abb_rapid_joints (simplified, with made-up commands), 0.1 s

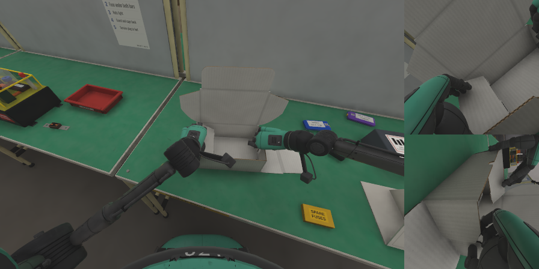R joints 47 75 -72 114 76 -18 -65, 472 -221 43, 63 -6 -78, 8 100 -1, 0, tips 16 38 105, 19 54 106, 7 45 62, -10 43 56, -22 42 51. L joints 19 21 -50 124 -12 -80 45, 430 7 82, 25 -2 -97, -95 17 -25, 96, tips 15 9 123, 21 -104 125, 4 -106 125, -13 -106 122, -28 -104 102. Torso joints 279. Base. Head 0 46. Camera 115 0 529, 63 0 -77, 0 -100 0
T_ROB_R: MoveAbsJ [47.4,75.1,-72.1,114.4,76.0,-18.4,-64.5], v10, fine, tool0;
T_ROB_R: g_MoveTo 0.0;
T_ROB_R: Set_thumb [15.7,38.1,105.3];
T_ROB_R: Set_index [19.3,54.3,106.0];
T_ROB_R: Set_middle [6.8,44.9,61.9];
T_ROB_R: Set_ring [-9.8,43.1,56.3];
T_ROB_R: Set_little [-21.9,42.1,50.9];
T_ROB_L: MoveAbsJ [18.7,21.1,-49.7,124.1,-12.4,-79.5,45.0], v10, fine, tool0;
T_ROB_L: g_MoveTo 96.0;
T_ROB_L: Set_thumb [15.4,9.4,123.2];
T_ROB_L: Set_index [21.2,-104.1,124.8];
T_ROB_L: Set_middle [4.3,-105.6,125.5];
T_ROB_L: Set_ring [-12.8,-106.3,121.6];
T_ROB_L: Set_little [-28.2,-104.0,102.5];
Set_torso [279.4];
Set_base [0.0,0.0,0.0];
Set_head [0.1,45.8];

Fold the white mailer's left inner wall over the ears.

T_ROB_R: MoveAbsJ [48.0,75.2,-71.6,114.7,77.0,-19.7,-63.8], v30, fine, tool0;
T_ROB_R: Set_thumb [15.7,37.3,105.3];
T_ROB_R: Set_index [19.2,54.9,106.1];
T_ROB_R: Set_middle [6.8,44.7,62.2];
T_ROB_R: Set_ring [-9.9,42.4,56.7];
T_ROB_R: Set_little [-21.6,42.1,50.8];
T_ROB_L: MoveAbsJ [18.6,20.8,-48.9,122.5,-9.4,-80.2,44.7], v100, fine, tool0;
T_ROB_L: g_MoveTo 95.2;
T_ROB_L: Set_thumb [14.5,6.6,123.0];
T_ROB_L: Set_index [21.2,-105.7,124.6];
T_ROB_L: Set_middle [3.8,-101.5,126.2];
T_ROB_L: Set_ring [-10.4,-75.0,124.4];
T_ROB_L: Set_little [-27.6,-104.2,102.0];
